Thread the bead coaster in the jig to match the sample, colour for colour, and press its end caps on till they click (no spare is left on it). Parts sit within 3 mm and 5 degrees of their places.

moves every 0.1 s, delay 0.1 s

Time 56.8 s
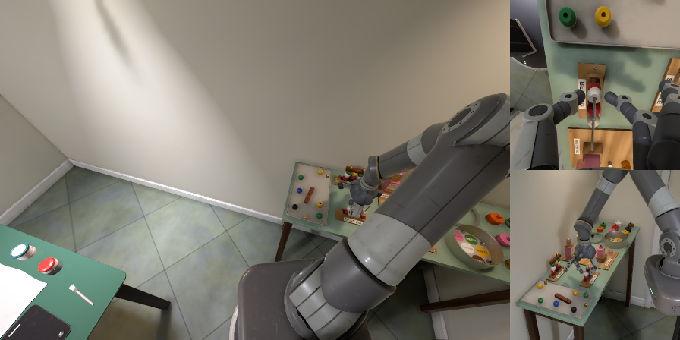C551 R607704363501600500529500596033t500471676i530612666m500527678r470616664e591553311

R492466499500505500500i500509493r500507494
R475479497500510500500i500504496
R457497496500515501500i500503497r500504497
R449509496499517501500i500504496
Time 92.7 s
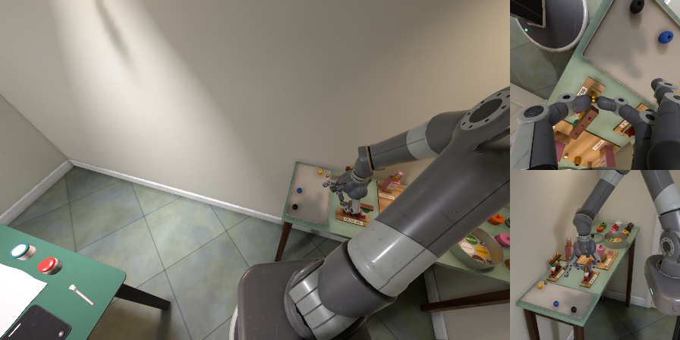C551 R594690362500600500481500598008t500482658i530601673m500513660r470605672e584543302

R532492503500528500500
R527495503500526499500
R516498502500519499500
R507500501500512499500
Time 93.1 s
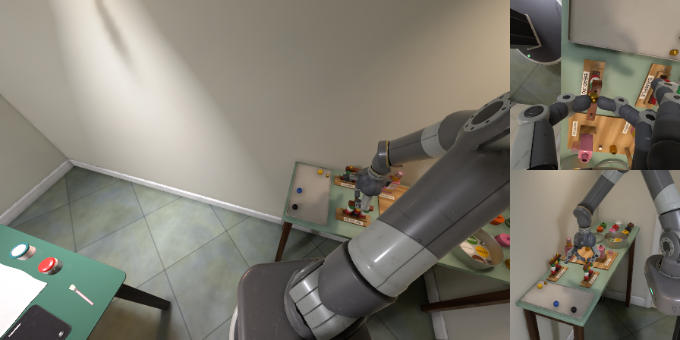C551 R607687363500600500522500598008t500482658i530600673m500513660r470605672e586544301

hold
R501500500500501500500
hold
R500500500
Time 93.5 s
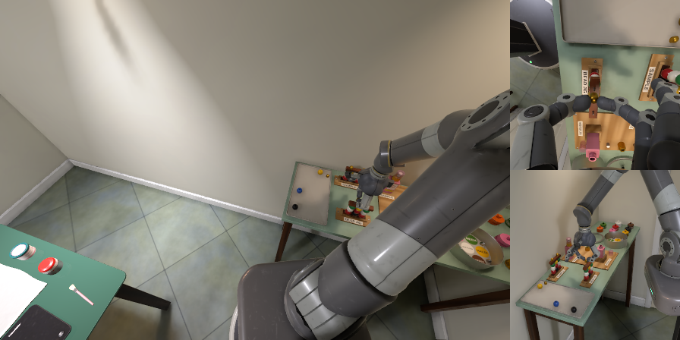C551 R609687363500600500529500596008t500482658i530601673m500513660r470605672e586544302

R499501500
R498504501
R498507501
R498507501
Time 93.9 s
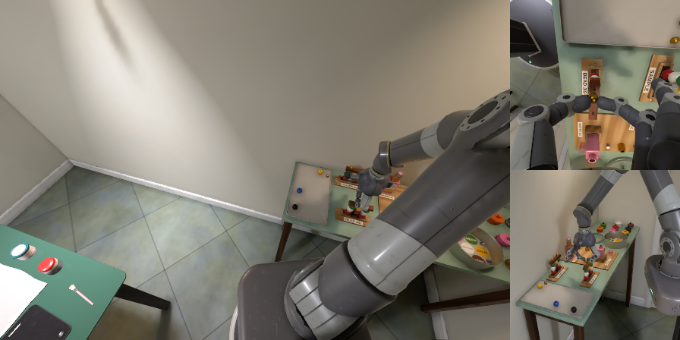C551 R608688363500600500529500596008t500482658i530601673m500513660r470605672e586544302

R499506501
R500505500
R500505500
R500505500
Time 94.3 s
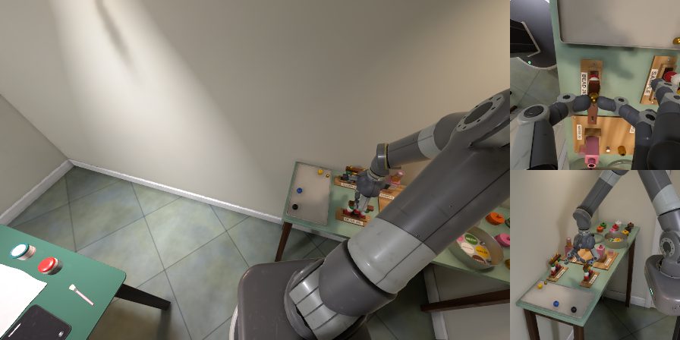C551 R608691363500600500529500596008t500482658i530600673m500513660r470605672e587546304

R500505500t500503499m500496498r500505497
Rt500501499m500498499r500502499
Rt500499500m500501500r500499500
Rt500498500m500502500r500498501
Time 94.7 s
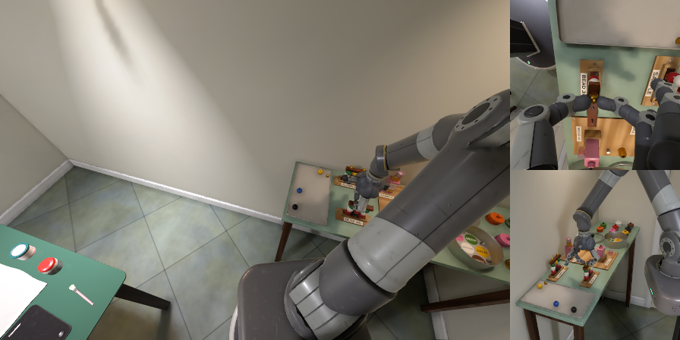C551 R608693364500600500529500596008t500481658i530600673m500513660r470607671e587547305

Rt500496500m500504500
Rt500495500i500502499m500506500r500499501
Rt500494500i500512493m500509500r500511493
Ri500518489r500513491
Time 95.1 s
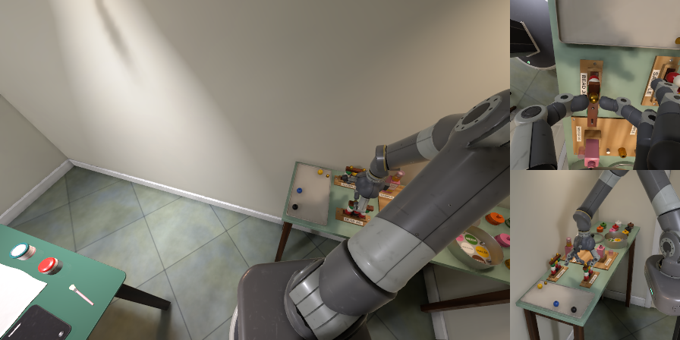C551 R608693364500600500529500596016t500478658i530601673m500518660r470605672e587547305

Ri500518488r500513490
Ri500512491r500507495
Ri500507494r500505496
Ri500504496r500505496
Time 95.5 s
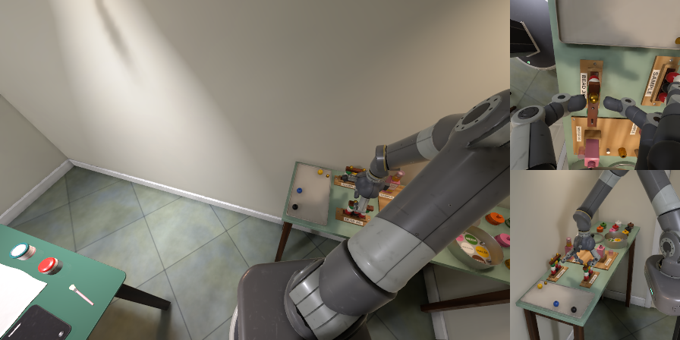C551 R608693364500600500529500596026t500474658i530621660m500524660r470617664e587547305

Rr500506495
Ri500502499r500505495
Rr500504496
Rr500503497
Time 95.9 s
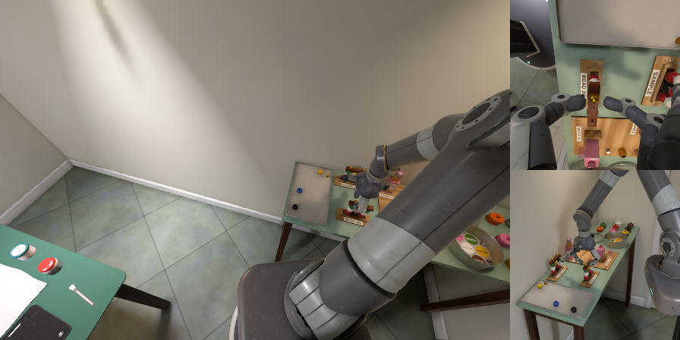C551 R608693364500600500529500596026t500474658i530625657m500524660r470622660e587547305

Rr500505496
R500499500500501500500t500501499m500499499r500504496
R499495500m500499500
R499491500500504500500
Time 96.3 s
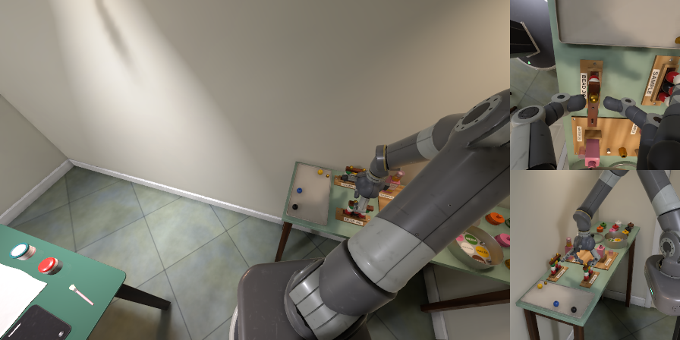C551 R608692363500600500530500596026t500474658i530625657m500523660r470624658e587547305

R498491503500514501500t500501500
R497494507501523502500
R496497513501529502500e497500505
R495499517502532502500
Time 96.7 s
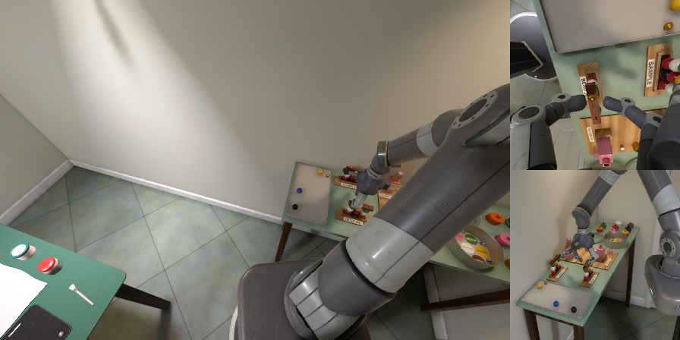C551 R607689366498600501553500585024t500475658i530625657m500523660r470624657e585545304

R494500521502533502500
R494501524502533502500
R494502525503532502500
R494503526503532501500
